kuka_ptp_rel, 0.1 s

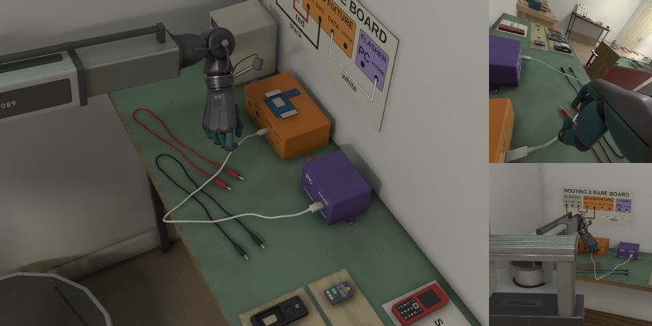R joints 14 83 184 -35 -96 134, 642 -277 922, 18 -18 -97, -80 -60 -4, 7, tips 18 29 104, 18 66 105, 6 37 86, -8 31 78, -18 32 70. Torso joints 702. Camera -9 -1044 1994, 44 50 -75, 74 -67 -1

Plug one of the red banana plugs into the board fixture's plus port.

PTP_REL {A1 0.68, A2 -0.10, A3 4.5, A4 1.13, A5 -2.26, A6 2.24}
GRIP(7.1)
